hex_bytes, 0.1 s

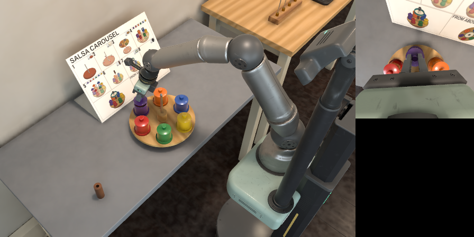R -145 1065 971, -29 95 12, 38 0 93, 17. Base. Camera 1203, 0 78 63, 100 0 0

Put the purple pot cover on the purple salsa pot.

7E4806839800800800FEE800800800
